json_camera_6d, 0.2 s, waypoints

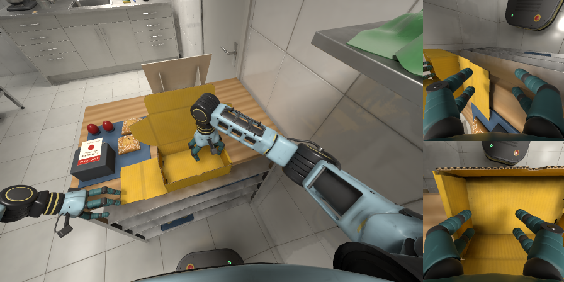R -18 42 637, -1 61 79, -94 26 -21, 71, tips 18 -43 130, 19 43 129, -19 43 129, -19 -43 129. L -349 217 563, 64 28 71, -69 62 38, 69, tips 19 43 130, 19 -42 131, -19 -42 131, -19 42 131. Base. Head -6 52. Camera 1510, 0 -61 -79
{"right": {"position": [-0.018, 0.042, 0.637], "rotation": [0.331, 0.745, -0.579, -0.944, 0.258, -0.208], "gripper": 0.071, "thumb": [0.018, -0.043, 0.130], "index": [0.019, 0.043, 0.129], "middle": [-0.019, 0.043, 0.129], "ring": [-0.019, -0.043, 0.129]}, "left": {"position": [-0.349, 0.217, 0.563], "rotation": [0.333, 0.736, -0.589, -0.691, 0.616, 0.378], "gripper": 0.069, "thumb": [0.019, 0.043, 0.130], "index": [0.019, -0.042, 0.131], "middle": [-0.019, -0.042, 0.131], "ring": [-0.019, 0.042, 0.131]}, "base": [0.000, 0.000, 0.000], "head": [-0.106, 0.907]}

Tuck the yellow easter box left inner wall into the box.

{"right": {"position": [-0.028, 0.055, 0.646], "rotation": [0.331, 0.746, -0.578, -0.944, 0.257, -0.209], "gripper": 0.071, "thumb": [0.019, -0.044, 0.130], "index": [0.019, 0.043, 0.129], "middle": [-0.019, 0.043, 0.129], "ring": [-0.019, -0.044, 0.129]}, "left": {"position": [-0.374, 0.248, 0.580], "rotation": [0.340, 0.738, -0.583, -0.580, 0.653, 0.488], "gripper": 0.070, "thumb": [0.019, 0.043, 0.130], "index": [0.019, -0.043, 0.129], "middle": [-0.019, -0.043, 0.130], "ring": [-0.019, 0.043, 0.129]}, "base": [0.000, 0.000, 0.000], "head": [-0.107, 0.906]}
